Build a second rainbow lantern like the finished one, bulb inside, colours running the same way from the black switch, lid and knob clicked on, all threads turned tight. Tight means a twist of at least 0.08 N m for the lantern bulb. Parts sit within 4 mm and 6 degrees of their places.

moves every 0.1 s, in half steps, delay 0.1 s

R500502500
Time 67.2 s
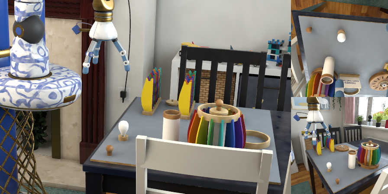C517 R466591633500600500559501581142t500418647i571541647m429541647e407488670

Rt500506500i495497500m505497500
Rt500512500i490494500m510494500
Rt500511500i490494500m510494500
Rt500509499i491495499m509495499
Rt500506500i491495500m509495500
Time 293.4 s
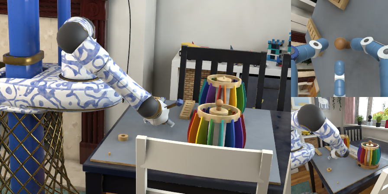C517 R519646669523547585487588455039t500472646i524514647m476514646e448561601

R501482504459500510500
R501484506459500512500
R502486513459500512500
R503488515459500510500e558398581
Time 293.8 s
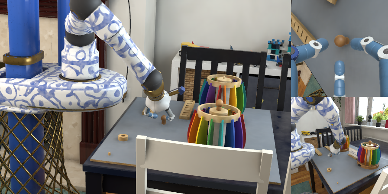C517 R519642669518572567480569431040t500472646i524514647m476514646e457536610

R503490517461500511500
R504494519461498513500
R506494520459498512500
R507494518457500512500
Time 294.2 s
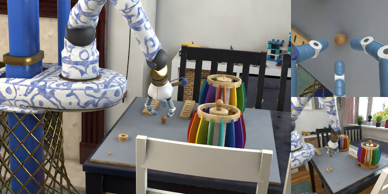C517 R520640671511589544476545414040t500472646i524514647m476514646e471517629

R505496517459500512500
R507498518459500510500
R507498518461500511500
R505498515467500510500
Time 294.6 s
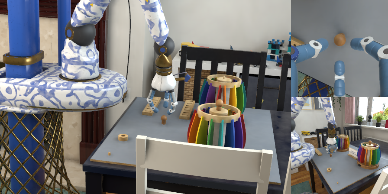C517 R521639674504599516473516405040t500472646i524514647m476514646e483505657

R503500507480500506500
hold
R500502500
hold
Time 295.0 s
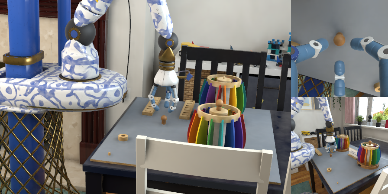C517 R522638675500600501473501404040t500472646i524514647m476514646e487503672

hold
hold
R500524500e526504505
R500544502498500500500e544516506
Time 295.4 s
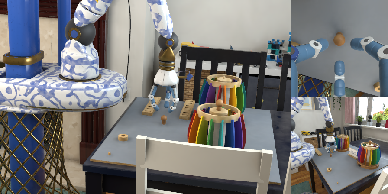C517 R522638676500600500473500404040t500472646i524514647m476514646e487503673

R500552502e542524506
R498546500e529526506
R498528500e515514505
Re504502503
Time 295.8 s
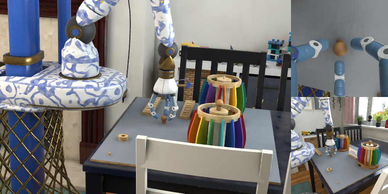C517 R522647676500600500473500404040t500472646i524514647m476514646e496508674

hold
hold
Rt500502500i497499500m502499500
Rt500504500i495498500m504498500
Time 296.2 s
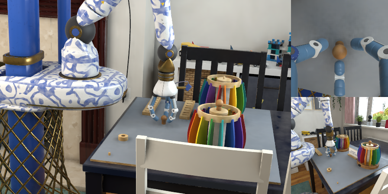C517 R522649676500600500473500404040t500472646i524514647m476514646e498509674

hold
Rt500504500i496497500m504498500
Rt500504500i496497500m504498500
Rt500504500i496497500m504498500
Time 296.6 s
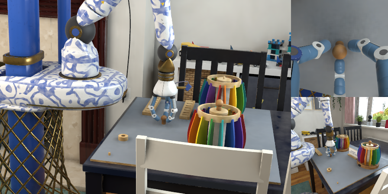C517 R522649676500600500473500404029t500477646i519511647m480512646e497509674

Rt500504501i495497500m504498501
Rt500504501i495497500m504497501
Rt500504500i495497500m504497500
Rt500503498i496498497m504497497
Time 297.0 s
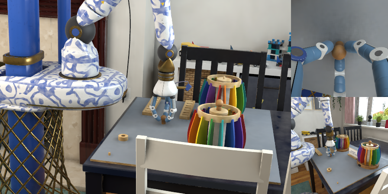C517 R522649676500600500473500404021t500481647i515509648m484510648e497509674

Rt500508495i489494493m511494493
Rt500513493i483490489m517490489
R500498500t500512495i485491492m515491492
R502472500t500509496i488493494m512493494
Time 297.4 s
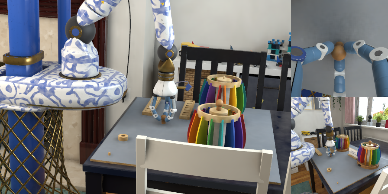C517 R522649676500600500473500404018t500482646i514508646m485509646e497509674

R506442501
R519414506t500510495i487493493m513493493
R538402514t500512495i485492492m515492492
R556398517t500513494i484491491m516491491
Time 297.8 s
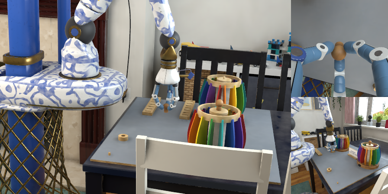C517 R525634677501600499473500404018t500482646i514508646m485509646e488502674

R565402521i483490490m517490490
R573406522t500513494
R575410523502498500500
R583418524
